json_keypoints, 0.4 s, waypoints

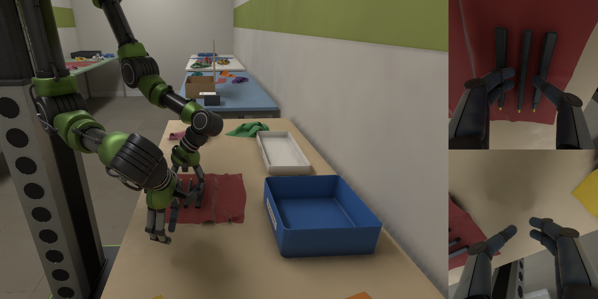R 349 -400 73, 0 0 -100, -39 -92 -1, 20, tips 0 -19 146, 12 18 147, -12 18 147. L 378 -139 31, 0 0 -100, -100 5 0, 28, tips 0 23 145, 12 -22 147, -12 -22 147. Base. Camera 455 -946 524, 5 91 -40, 100 -5 0
{"right": {"points": [348.0, -400.5, 192.9, 356.4, -381.8, 73.0, 340.8, -418.3, 72.8], "thumb": [0.0, -18.9, 145.7], "index": [11.5, 18.0, 146.7], "middle": [-11.5, 17.7, 146.8]}, "left": {"points": [377.6, -138.4, 151.0, 353.8, -137.4, 31.0, 401.7, -139.7, 31.1], "thumb": [0.0, 23.2, 145.5], "index": [11.5, -21.7, 146.8], "middle": [-11.5, -22.0, 146.8]}, "base": [0.0, 0.0, 0.000]}

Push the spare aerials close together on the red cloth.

{"right": {"points": [347.9, -400.5, 192.9, 356.4, -381.6, 73.1, 340.6, -418.6, 72.8], "thumb": [0.0, -19.3, 145.0], "index": [11.5, 17.8, 147.2], "middle": [-11.5, 18.6, 146.3]}, "left": {"points": [400.3, -137.3, 164.5, 376.2, -135.5, 44.5, 424.5, -139.0, 44.6], "thumb": [0.0, 24.0, 145.4], "index": [11.5, -22.3, 146.8], "middle": [-11.5, -22.5, 146.8]}, "base": [-0.1, 0.1, 0.000]}
